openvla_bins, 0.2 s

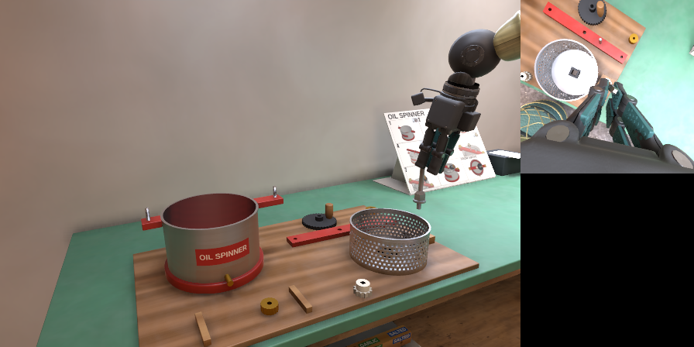R 378 -24 745, -11 87 49, 83 -19 53, 9. Camera 410, -5 -96 -28

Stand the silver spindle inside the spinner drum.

117 103 119 129 134 130 0
